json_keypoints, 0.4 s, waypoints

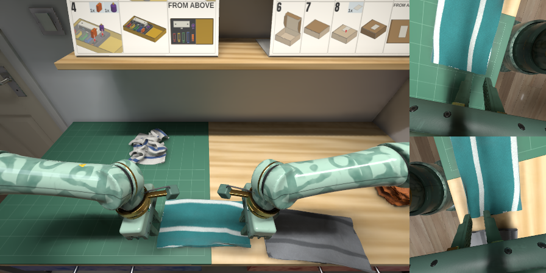R 331 -107 877, 0 14 -99, 100 -1 0, 22. L 330 134 876, -1 -14 -99, -100 0 1, 22. Base. Head 0 43. Camera 153 0 1369, 73 0 -68, 0 -100 0
{"right": {"points": [331.9, -122.8, 995.6, 310.2, -106.4, 876.8, 352.6, -106.7, 876.6]}, "left": {"points": [330.6, 150.9, 994.5, 308.7, 134.1, 875.9, 350.5, 134.2, 875.5]}, "base": [0.0, 0.0, 0.000], "head": [0.001, 0.750]}

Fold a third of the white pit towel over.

{"right": {"points": [331.8, -122.8, 995.4, 310.2, -106.5, 876.6, 352.6, -106.8, 876.5]}, "left": {"points": [330.4, 150.8, 994.4, 308.5, 133.9, 875.8, 350.4, 134.0, 875.4]}, "base": [2.2, 17.2, 0.000], "head": [0.002, 0.751]}
